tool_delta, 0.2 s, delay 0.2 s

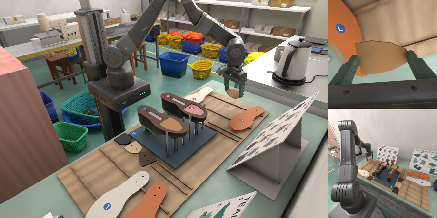R 335 522 908, 13 99 6, -51 2 86, 84. Base. Camera 650, -2 56 83, 100 3 0

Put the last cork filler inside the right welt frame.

R553488444509505570499 B500500500
